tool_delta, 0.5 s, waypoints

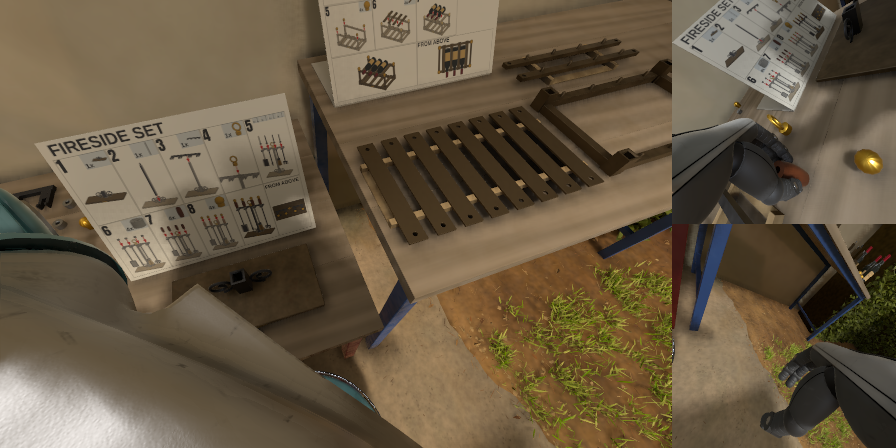R 335 683 -322, 0 100 0, 55 0 84, 50, tips 15 14 125, 21 80 125, 4 79 125. L -533 534 87, -5 100 -7, -20 -8 -98, 24, tips 15 -27 125, 21 -65 125, 4 -67 125. Base. Head 33 59. Camera 1203, 0 85 52, 100 0 0

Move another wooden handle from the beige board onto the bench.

R500500500500500500501t500500500i500500500m500500500 L500500500500500500517t500509500i500491500m500493500
